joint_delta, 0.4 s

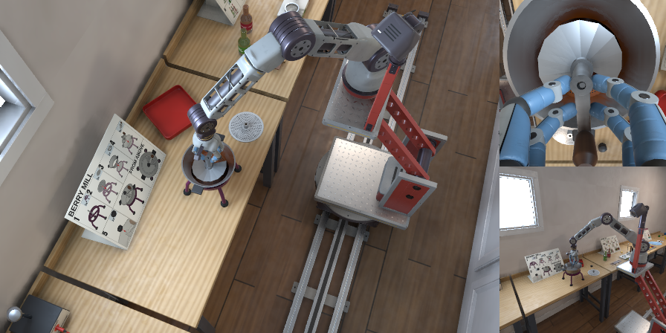R joints -47 49 82 0 49 46, 594 485 200, 1 0 -100, 100 4 1, 18, tips 18 -18 146, 18 16 147, -18 14 146, -18 -14 146. Torso joints 596. Base. Camera 156 1130 1703, 17 -39 -91, -94 -35 -2

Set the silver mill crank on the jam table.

R500452484500565499485t500516494i500476490m500480491r500520491 B500500500
